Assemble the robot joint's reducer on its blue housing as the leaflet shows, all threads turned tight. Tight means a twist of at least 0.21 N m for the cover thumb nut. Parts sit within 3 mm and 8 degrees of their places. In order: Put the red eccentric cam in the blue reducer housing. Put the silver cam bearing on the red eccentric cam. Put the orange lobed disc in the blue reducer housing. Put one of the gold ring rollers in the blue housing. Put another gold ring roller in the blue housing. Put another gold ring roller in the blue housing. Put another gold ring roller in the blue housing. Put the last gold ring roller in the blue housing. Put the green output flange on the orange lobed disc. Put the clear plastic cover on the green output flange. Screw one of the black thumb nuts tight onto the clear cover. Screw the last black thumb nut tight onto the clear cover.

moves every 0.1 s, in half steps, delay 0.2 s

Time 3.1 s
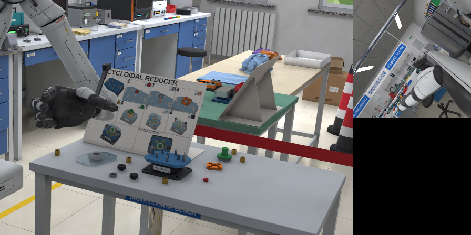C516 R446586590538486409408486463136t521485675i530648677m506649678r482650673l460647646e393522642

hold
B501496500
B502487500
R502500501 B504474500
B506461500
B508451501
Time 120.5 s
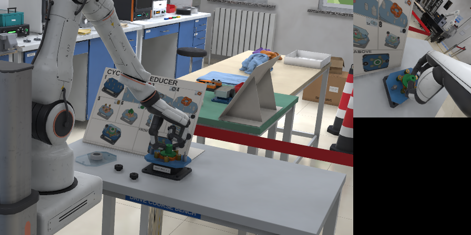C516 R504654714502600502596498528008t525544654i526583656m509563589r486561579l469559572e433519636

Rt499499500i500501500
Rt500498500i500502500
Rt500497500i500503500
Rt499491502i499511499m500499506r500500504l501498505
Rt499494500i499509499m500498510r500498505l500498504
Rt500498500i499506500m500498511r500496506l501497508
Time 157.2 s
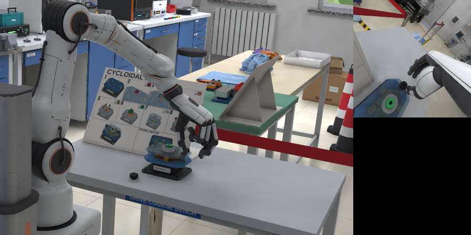C516 R523649703500600500599500485038t517534677i533593678m509593678r486558594l470556585e430543630

R491498516t507503500
R495500517t507505499
R499500516t506507499
R501500511t506508499
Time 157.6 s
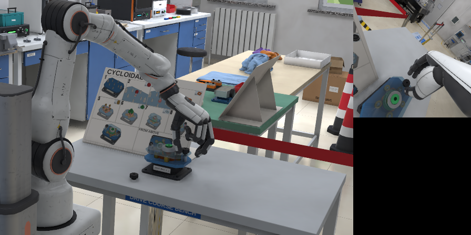C516 R521649705499600500599500485041t519530678i533593678m509593678r486558594l470556585e430543630

Rt505510499
R501498502t505511499
Rt504513498
Rt504513498
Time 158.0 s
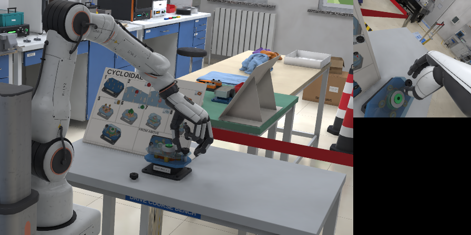C516 R520649707499600500599501485040t522532678i533593678m509593678r486558594l470556585e431543631

R505498504t504514498
R508498509t504515497
R511500513t503516497
R513500514t503518497
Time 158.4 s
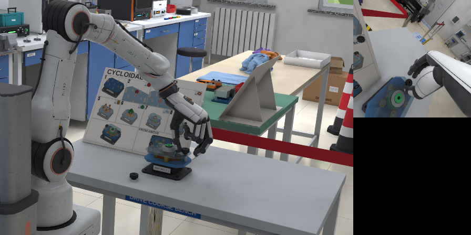C516 R520649708499600500599501485039t522533678i533593678m509593678r486558594l470556585e431543631

R516498511
R519498507t501519496
R522500504t498517496
R519500499t495512497
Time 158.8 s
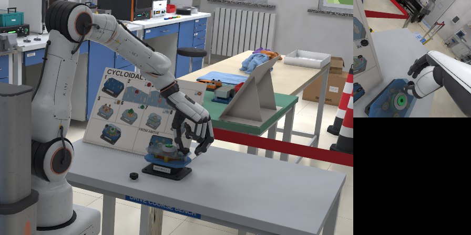C516 R521649711499600500599501485035t527537678i533593678m509593678r486558594l470556585e432544634

R518498497t494504499
R516496494t494498500
R513498491t496494501
R511498491t499489502
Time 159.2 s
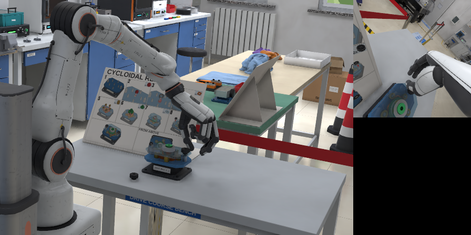C516 R526649711499600500599501485019t524553674i533593678m509593678r486558594l470556585e435544636

R510498488t500489502
R506500485t500489502
R502500484t498491502
R499500483t497492502
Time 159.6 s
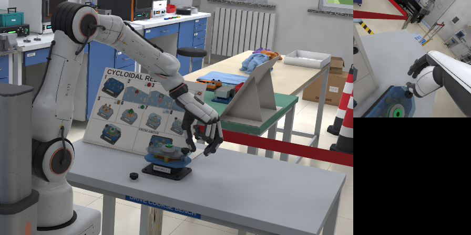C516 R528649709499600500599501485026t523545675i533593678m509593678r486558594l470556585e435544635

R495502482t495492502
R490502483
R486502484t494490501
R484502485t494489501
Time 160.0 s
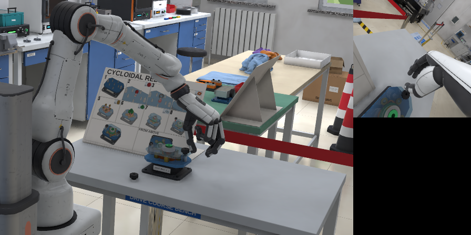C516 R529648707500600500599500485028t525543676i533593678m509593678r486558594l470556585e434544634

R480502488t495487502
R479502494
R478502498t500487502
R480500503t503490501
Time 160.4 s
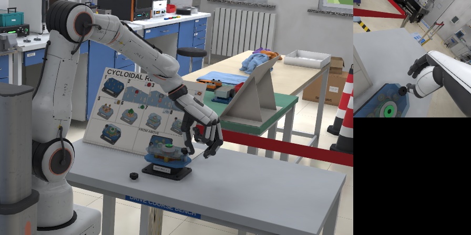C516 R527648703500600500599500485029t518543676i533593678m509593678r486558594l470556585e432543631

R482500505t505493501
R483500508t507497501
R485500510t507500501
R488500513t507502500
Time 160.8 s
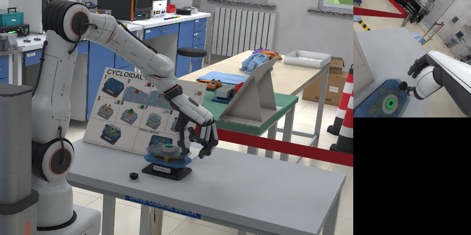C516 R523649703500600500599500485039t515532677i533593678m509593678r486558594l470556585e430543630

R491500516t508504500
R495500517t508505500
R497500518t509507499
R487502515t509508499
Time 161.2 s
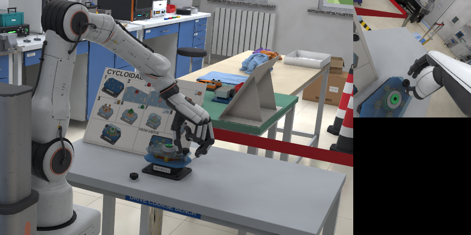C516 R521649705499600500599501485040t518532677i533593678m509593678r486558594l470556585e430543630

R478502510t509510499
R482502505t505509499
hold
Rt500502499
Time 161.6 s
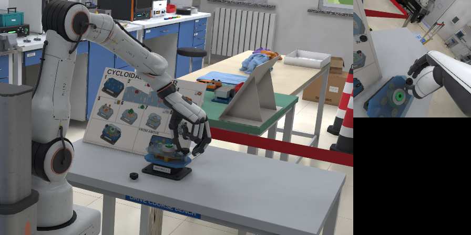C516 R518649708499600500599500485033t525539677i533593678m509593678r486558594l470556585e430543631

Rt499501500
Rt498500500
Rt497500500
Rt497499500
Rt496498500
Rt496501500i500498500m500497500
R499502498t497503500i500496500m500495500
R499502496i500496500
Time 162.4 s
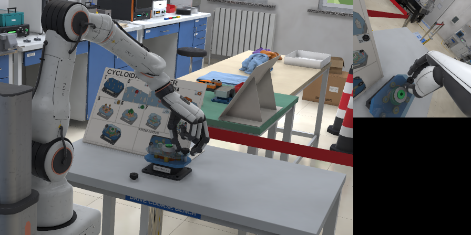C516 R517649709499600500599501485029t524542676i533593678m509593678r486558594l470556585e430543631

Rt499498500i500496500m500495500
R501502496499504498500i500496500m500495500
R501502498499520498500i500496500m500495500
R499502498500536500500i500495500m500495500
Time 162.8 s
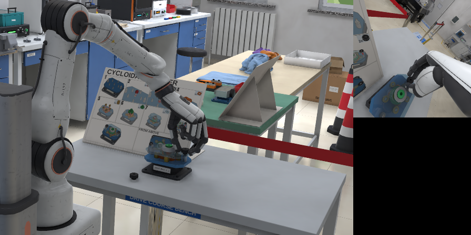C516 R517649708499600500599501484023t523543676i533588678m509587678r486558594l470556585e430543631

R498502499500544500500i501500500m500499500
R500502500498546499500t501512497i499495498m500494497r500500498l500500498
R500502500498546499500t503526493i498489496m499488494r500500496l500500496
R500502500498544499500t504534488i497484494m499484492r500500496l501500496
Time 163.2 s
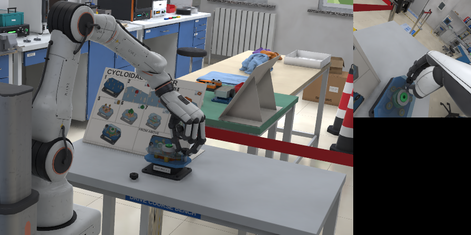C516 R517649708500600501591500458022t521541676i534586678m509584678r486558594l470556585e433544636

R500500500498546499500r500500496l501501496
R501500498498546501500t507533488i497483494m499484492r500500496l501501496
R502500499499544502500t507532489r500500496
R502500499500546500500r500501496l500501497
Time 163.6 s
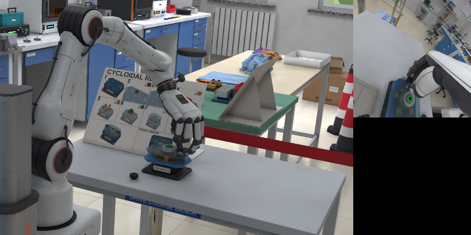C516 R517649708500600500574500433016t519546675i534584677m509583677r486557590l470556580e438547645

R502500499498546499500m500484493r499501496l500501497
R502500499498546499500
R501500498500546500500t509533488r499501496l500501497
R502502499500546500500
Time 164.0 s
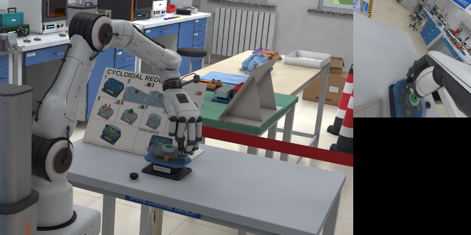C516 R517649708500600500543500410016t517545675i535583677m509583677r486558584l470558575e444552653

R502502499500546500500
R502502499500544500500t511533488r500502498l500501499
R502502499499528502500
hold
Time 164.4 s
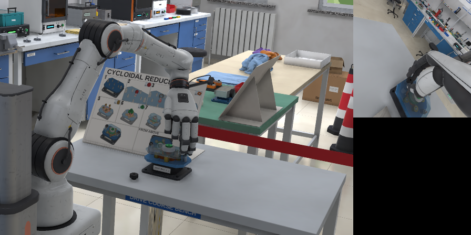C516 R517649708500600500510500401016t516545675i535583677m509583678r486559581l469559573e450557659

hold
Rt510525492i497489496m499487494
Rt503509498i499496499m500495498
Rt500499500i500501500m500501500
Rt500499500i500501500m500501500
Rt501498500i500502500m500501500
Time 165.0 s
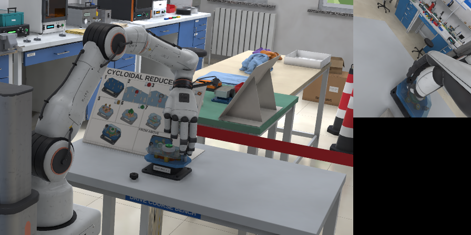C516 R517649708499600500503500400017t516545675i535583677m509583678r486560580l469560572e452559661

Rt501498500i500502500m500502500
Rt502494500i500507500m500507500r500499502l500499502
Rt505493501i499508500m500510500r500496504l500500504
Rt507493501m500510500r500498508l500498505
Rt507494502m500507500r500499506l501497508
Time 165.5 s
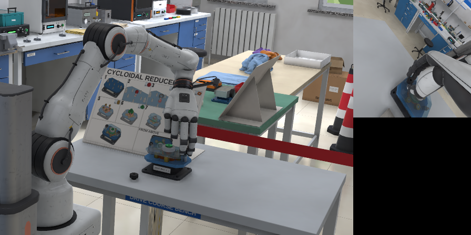C516 R517649708499600500502500400023t515543675i535587677m509587678r486560580l469559573e452559661

Rt505499502m500501501r500500510l502497509
Rt502504500i499499500m500497500r500500506l501498506
Rt502513498i499495499m499492498r500500501l501500499
Rt502521495i498491498m499489496r500500496
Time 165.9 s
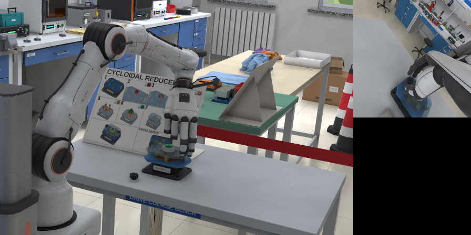C516 R517649708499600500502500400036t521538676i534593678m509597678r486557589l469556582e452559661

Rt501516496i499493498m499493497r500500496l501501496
Rt500494501i501505501m500504502r500500503l500500503
Rt500492502i501507502m501507503r500500503l500500503
Rt500499501i501503501m501503502r500500504l500499503
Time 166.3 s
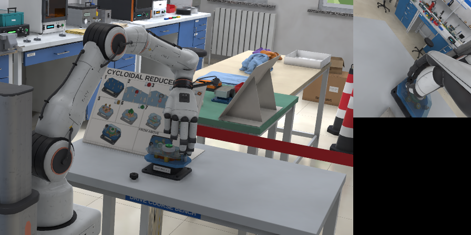C516 R517649709499600500502500400020t522546675i533588676m508587675r486557590l470556581e452559661

R498502499t501516496i499492498m500492497r500501498l501500498
R498502501t503530490i498484495m499485494r500500496l501501496
Rt503533488i498485495m499485494l501501496
R499500496500502500500i498487496r500500496l501501496
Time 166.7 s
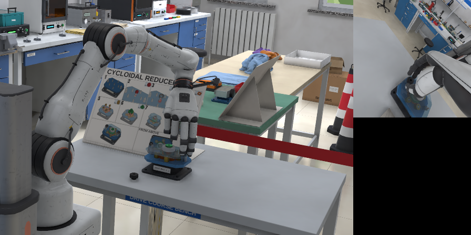C516 R517649708500600500502500400025t522544676i534590677m509590677r486557592l470555583e452559661

R499500496500514500500r500501496l501501497
R499500496498528499500t503530489r500501496l500501497
R499500498498534499500r500501496l500501497
R499500496500536500500r499501496l500501497
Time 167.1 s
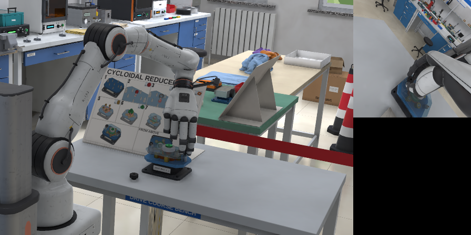C516 R517649709500600500500500400018t522547675i533587676m508586676r486557587l470557579e453560661

R499500496500536500500
R497500497500534500500t507530489r499501497l500501497
R497500497500522500500
Rt510530489m500488495r500502498l500501498
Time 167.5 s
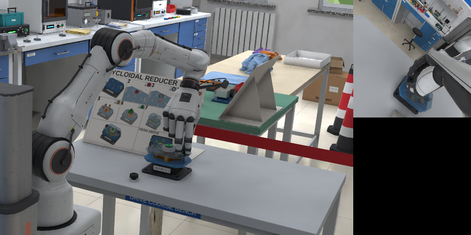C516 R517649709500600500475500403017t518548675i534586676m508586676r486558582l470558575e458563664

hold
hold
Rt505516495i499494498m499494498
Rt499500500i500499500m499500500r500499500
Rt500499500i500501500m500501500
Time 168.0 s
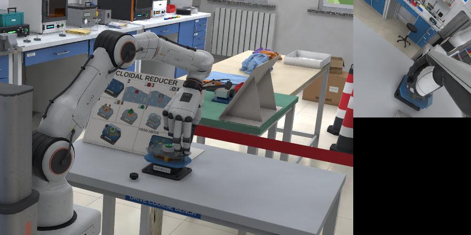C516 R517649709500600500464500407017t517547675i534586676m509587676r486560580l469560572e459565664

Rt500499500i500502500m500502500
Rt500499500i500503500m500502500
Rt500499500m500502500
Rm500501500
Rt500499500
